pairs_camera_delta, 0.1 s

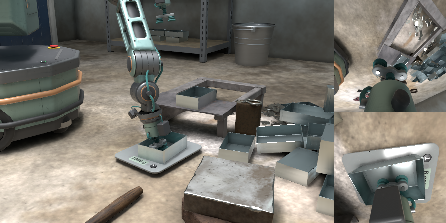R -21 124 1024, 23 94 24, -54 33 -78, 40. L -6 -338 1312, 12 99 10, 95 -8 -32, 40. Camera 458, -1 -95 -32

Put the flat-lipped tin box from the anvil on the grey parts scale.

R: position x=-1 y=-4 z=-1 rotation rx=+0.0 ry=+0.2 rz=+0.0 | L: position x=+0 y=+0 z=+0
